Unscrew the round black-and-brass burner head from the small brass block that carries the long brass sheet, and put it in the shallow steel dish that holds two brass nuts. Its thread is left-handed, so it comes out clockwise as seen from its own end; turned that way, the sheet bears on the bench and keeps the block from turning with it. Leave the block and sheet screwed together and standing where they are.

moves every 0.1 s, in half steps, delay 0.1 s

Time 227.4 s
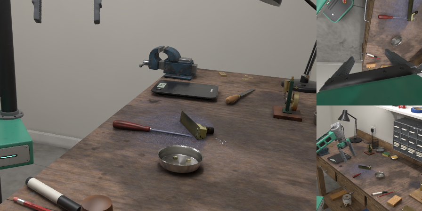C518 R452520444507592461599497512110e377494489

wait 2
R500502500e501490499
Re503480497
R500500500e504474496
R500498500e503480497
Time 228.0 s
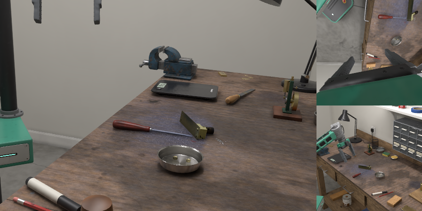C518 R452520444507592461599497512110e377492488

hold
hold
hold
R499500499
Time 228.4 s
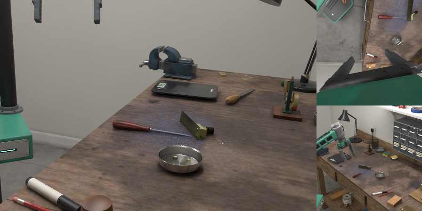C518 R452520444507592461599497512110e378490488

hold
hold
R510512508506506497500
R521526514513512494500
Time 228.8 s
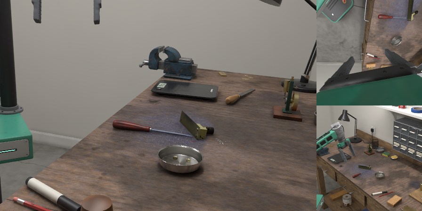C518 R452520444507592461599497512110e377490488

R533540519520518490500
R539546522526524487500
R546548523528526486500
R548548524528526486500
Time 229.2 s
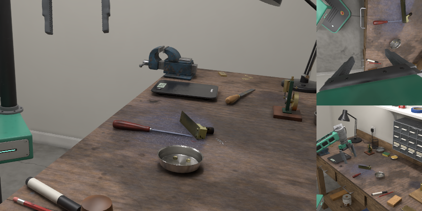C518 R458527447509595471600490499110e380491486

R550546522526526487500
R551542521526528487500
R554542521526528487500
R557540518523528487500
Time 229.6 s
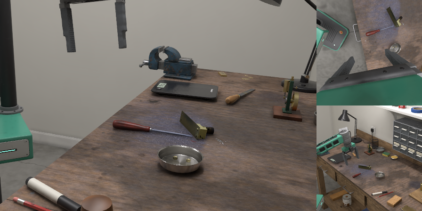C518 R466535451513598485597484481110e385493483

R559538517523530487500
R560538516523530487485
R562538514523530487500
R566536513522530488468e484506518
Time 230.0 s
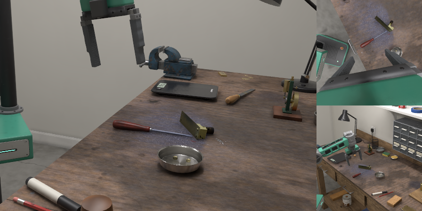C518 R480545455521598500588481456110e393500477

R570534512522530488500e478496523
R569532510520532487460
R578534505520534487460
R579532507520534487460
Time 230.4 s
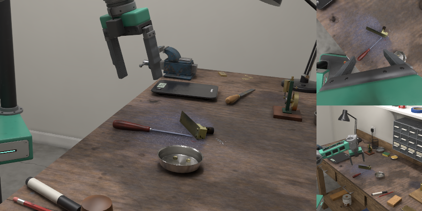C518 R493552458529595509575483435095e394503478

R579528507519534485460
R582532504518532487460
R585532504518532487460
R586532503516534488467
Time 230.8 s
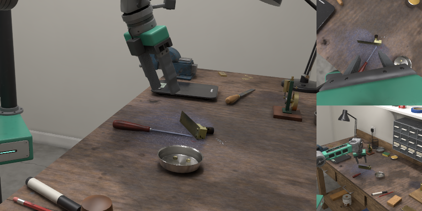C518 R509559459539591514556488418059e399507477

R581528500513532488500
R571526501512528489500
R558522499510522491500
R547516498506516492500
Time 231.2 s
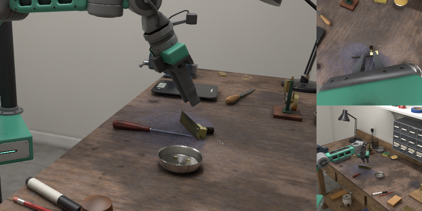C518 R525566460549586514536495407026e406513477

R528508499503510494500
R511502501
hold
hold
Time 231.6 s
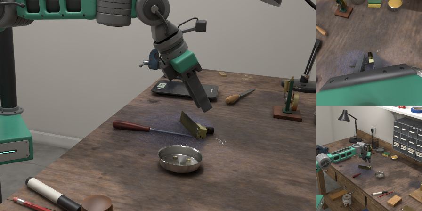C518 R531568460553584513529497404026e409516477

hold
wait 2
R500500500e501496499
Re500492500
Re500490500
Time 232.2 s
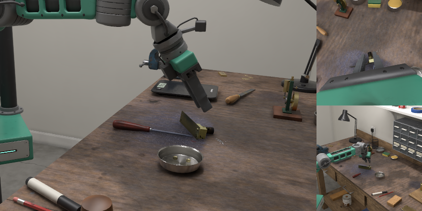C518 R531568459553584513529496404026e409515477

Re500490500
Re500490500
Re500492500
R500500500e500494500
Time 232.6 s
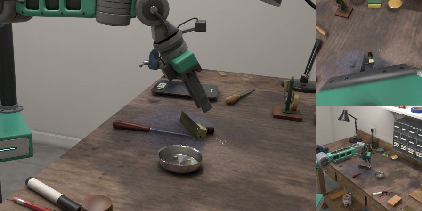C518 R531568460553584513529496404026e409513477

Re500494500
Re500494500
Re500494500
Re499486501
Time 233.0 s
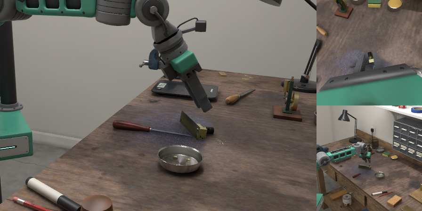C518 R531568460553584513529496404026e409512477

Re499478501
Re499476501
Re500480500
R500502500
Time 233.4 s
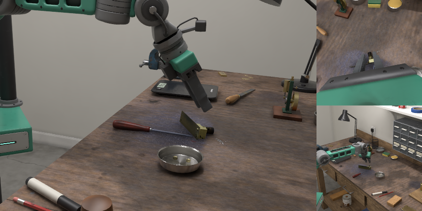C518 R531568459553584513529496404026e408509477

hold
hold
hold
hold
hold
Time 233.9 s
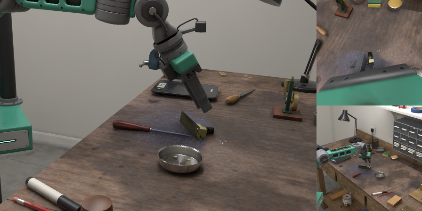C518 R531568460553584513529496404026e408507477

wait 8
R511510503492498497474
R521522505483496494500
R529536509475496490500
R530540503471496489500
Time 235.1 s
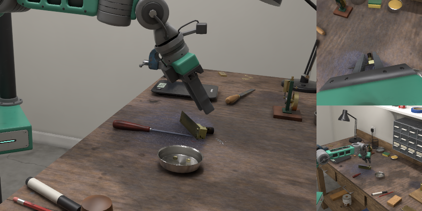C518 R533570460554583509530491405026e409507479

R523540498471496489500
R516532497475496490500
R507524496485498495500
R501520499
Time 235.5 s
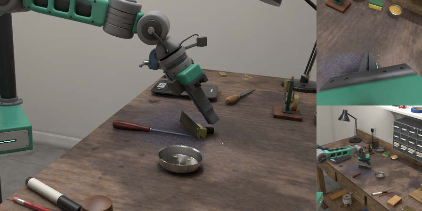C518 R538578460560580496532472409000e408508485

R499524499
R496536498500500500500
R494548500
R493558504
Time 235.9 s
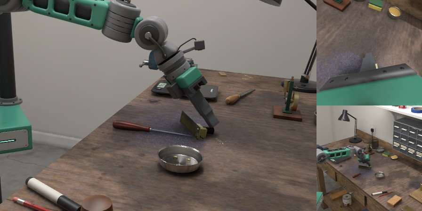C518 R538579460562578494531468410000e408507486

R493560507
R491562511
R489562512
R489562515
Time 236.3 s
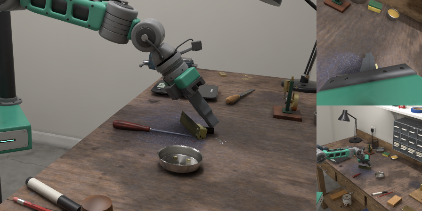C518 R538579460564576493530467411000e407507486

R486562518
R488562522
R485562525
R486562526
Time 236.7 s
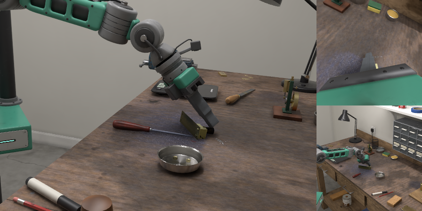C518 R538579460565576492529466411000e406506487

hold
hold
hold
hold
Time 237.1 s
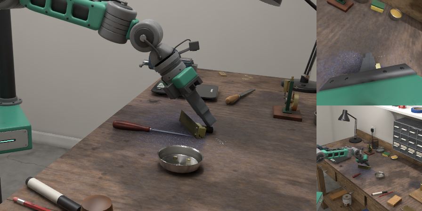C518 R537580464564576493530466411000e406506488

R497554497
R496554493
hold
R497546494
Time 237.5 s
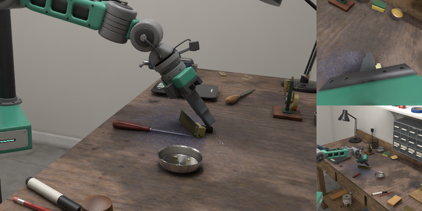C518 R537580464564577493531467411000e406506488

R497532497
R496520498
R497508500
R499500501507502507500
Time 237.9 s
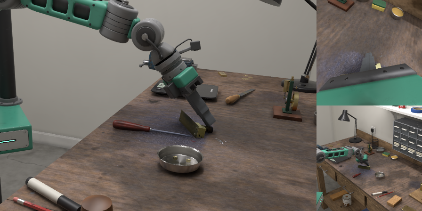C518 R537580464562578494531468411000e406506488

R500496500517502509500
R504494499524504508524
R506494497526504508500
R504498496526504508500
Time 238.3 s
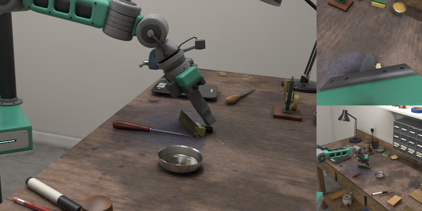C518 R537579464559581499531476408000e409508485

R504502496526504508500
R502506496528504507500
R500512497528504507500
R499516493528504507500
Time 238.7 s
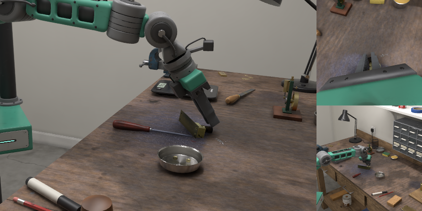C518 R538579464554583514528497404020e414513478

R499518496526504508500
R497514497519504507476
R497508500
R499500501494498497500
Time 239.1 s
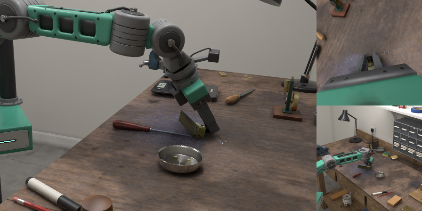C518 R538582462550582526525515404024e419522470

R501498499483496494500
R501500499472494490500
R500500497464494490500
R500502497460494488500
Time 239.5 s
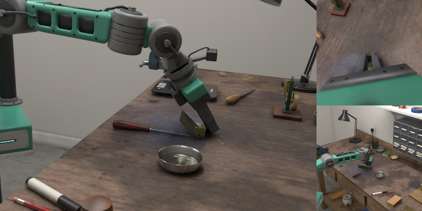C518 R538582463553583520528505404017e416518474

R499502496460494488500
R499502496464494490500
R499502496472496493500
R500502497482498495510
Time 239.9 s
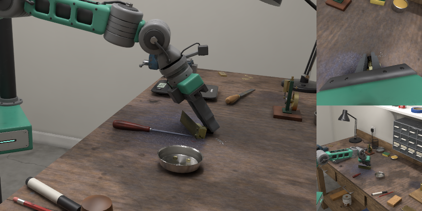C518 R538582462559581501532478408016e410510483

R499502499489500497504
R499502499494500500500
hold
hold
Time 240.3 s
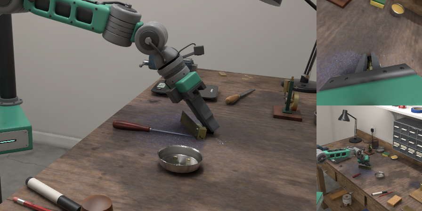C518 R538582462561579494532469410016e408508486

hold
hold
hold
R500498500511502503500
R500498500522504507500
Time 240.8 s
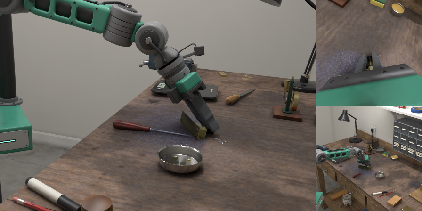C518 R538582462560579494532469410020e408508486

R500498497533506510500
R501498499539504510500
R501498499540504512500
R500500497540506512500
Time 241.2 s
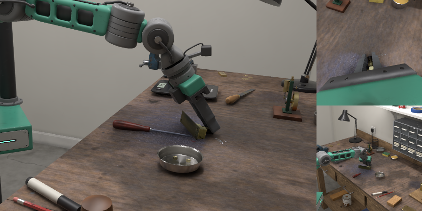C518 R538582461555583511530492405020e412513480

R499500499533504510500
R497500497525502507480
R499500499515502505500
hold
